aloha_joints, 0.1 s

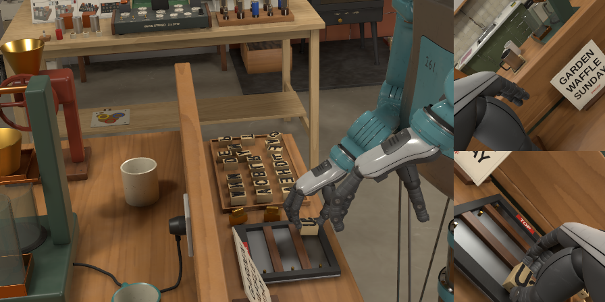R joints 1 13 -47 115 -29 -80 54, 353 -81 44, 11 -4 -99, 99 -10 12, 31, tips 15 24 124, 22 70 125, 4 69 125. L joints 52 84 -43 126 74 -65 28, 415 340 312, 0 0 -100, -97 26 0, 96, tips 15 12 123, 21 -106 124, 4 -106 125. Torso joints 444. Base. Camera 834 1122 853, -23 -87 -44, -96 28 -5
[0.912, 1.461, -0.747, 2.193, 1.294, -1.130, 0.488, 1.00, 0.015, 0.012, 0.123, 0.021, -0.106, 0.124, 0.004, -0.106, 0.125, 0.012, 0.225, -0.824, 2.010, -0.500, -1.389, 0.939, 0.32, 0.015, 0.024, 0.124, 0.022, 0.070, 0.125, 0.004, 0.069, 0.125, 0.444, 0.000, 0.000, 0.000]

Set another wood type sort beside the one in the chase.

[0.912, 1.461, -0.747, 2.194, 1.294, -1.130, 0.489, 1.00, 0.015, 0.012, 0.123, 0.021, -0.106, 0.124, 0.004, -0.106, 0.125, 0.009, 0.225, -0.821, 2.006, -0.491, -1.388, 0.939, 0.17, 0.018, 0.041, 0.120, 0.021, 0.059, 0.123, 0.004, 0.064, 0.123, 0.444, 0.000, 0.000, 0.000]
